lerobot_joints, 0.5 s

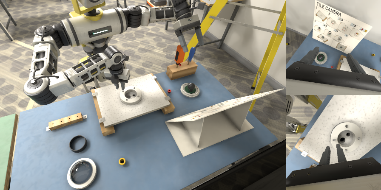R joints 83 21 -84 120 -92 92 -36, 303 -14 128, -5 5 -100, 71 70 0, 21. L joints 77 76 -42 129 75 -92 -131, 430 314 332, 69 2 -72, 4 -100 1, 90. Torso joints 408. Base. Camera 814 -197 705, -54 34 -77, 53 85 1
{"right_j1.pos": 82.8, "right_j2.pos": 21.3, "right_j3.pos": -84.5, "right_j4.pos": 119.8, "right_j5.pos": -92.1, "right_j6.pos": 92.4, "right_j7.pos": -36.4, "right_grip.pos": 19, "left_j1.pos": 76.5, "left_j2.pos": 76.0, "left_j3.pos": -41.5, "left_j4.pos": 128.8, "left_j5.pos": 75.2, "left_j6.pos": -92.3, "left_j7.pos": -131.0, "left_grip.pos": 82, "t1.pos": 408.2, "forward.pos": 0.0, "left.pos": 0.0, "turn_left.pos": 0.0}

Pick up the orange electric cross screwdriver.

{"right_j1.pos": 83.1, "right_j2.pos": 35.4, "right_j3.pos": -75.6, "right_j4.pos": 121.9, "right_j5.pos": -83.3, "right_j6.pos": 90.3, "right_j7.pos": -28.5, "right_grip.pos": 19, "left_j1.pos": 80.1, "left_j2.pos": 72.7, "left_j3.pos": -43.1, "left_j4.pos": 128.3, "left_j5.pos": 77.7, "left_j6.pos": -110.8, "left_j7.pos": -114.3, "left_grip.pos": 71, "t1.pos": 408.2, "forward.pos": -0.1, "left.pos": -0.1, "turn_left.pos": 0.0}
